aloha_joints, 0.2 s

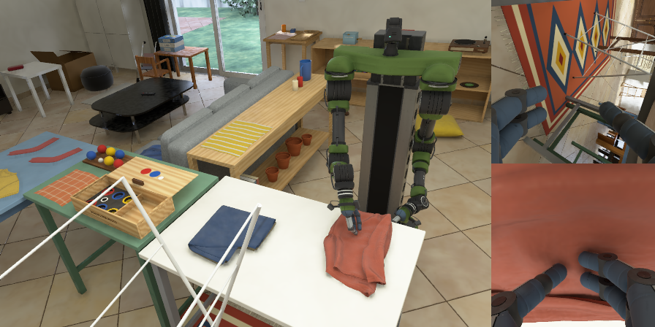R joints -23 33 89 5 -75 -158, 653 81 805, 0 34 -94, -99 -15 -5, 12, tips 0 -15 146, 12 14 147, -12 14 146. L joints 11 -36 104 -47 42 -137, 404 172 608, 81 -27 -53, 50 -16 85, 52, tips 0 35 145, 12 -34 147, -12 -34 146. Torso joints 415. Base. Camera 1801 401 1852, -69 -50 -52, -54 84 -9
[0.200, -0.635, 1.811, -0.813, 0.737, -2.392, 0.41, 0.000, 0.035, 0.145, 0.012, -0.034, 0.147, -0.012, -0.034, 0.146, -0.404, 0.575, 1.553, 0.081, -1.317, -2.754, 0.09, 0.000, -0.015, 0.146, 0.012, 0.014, 0.147, -0.012, 0.014, 0.146, 0.415, 0.000, 0.000, 0.000]

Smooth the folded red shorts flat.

[0.203, -0.633, 1.806, -0.814, 0.741, -2.392, 0.41, 0.000, 0.034, 0.145, 0.012, -0.034, 0.147, -0.012, -0.034, 0.146, -0.405, 0.590, 1.566, 0.081, -1.346, -2.751, 0.09, 0.000, -0.015, 0.146, 0.012, 0.014, 0.147, -0.012, 0.014, 0.147, 0.402, 0.000, 0.000, 0.000]
